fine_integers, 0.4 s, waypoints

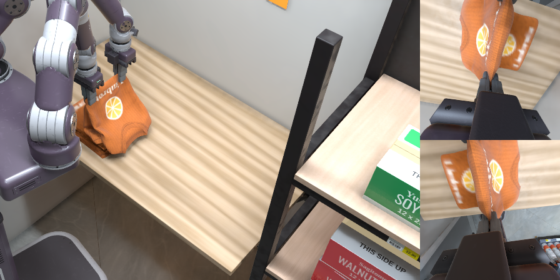R 314 66 203, 4 1 -100, 25 -97 0, 8. L 455 103 204, -5 -2 -100, -25 97 0, 8. Base. Camera -371 -1161 1519, 49 48 -73, 76 -64 9
31400,6619,20321,-31147,-3961,-593,750,45490,10296,20417,3810,-30629,159,809,0,0,0

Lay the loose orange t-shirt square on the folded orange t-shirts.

29661,13506,13473,-31141,-3828,-759,512,43837,17224,13663,3771,-30649,123,492,7,-11,-1
